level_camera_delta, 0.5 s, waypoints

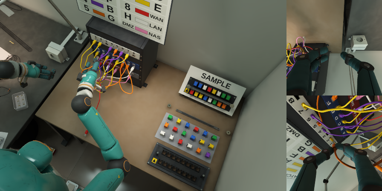R -184 869 576, 8 25 97, -59 80 -15, 12, tips 0 -8 145, 12 10 145, -12 33 147. L -419 973 593, 37 79 49, -82 3 57, 31, tips 0 25 145, 12 -24 147, -12 -23 147. Base. Camera 1171, 3 90 43, 100 -3 0

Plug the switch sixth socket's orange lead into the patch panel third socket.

R526501563500500500488t500515493i500478488m500499500 L498501507505507502501t500500500i500500501m500500500 B500500500
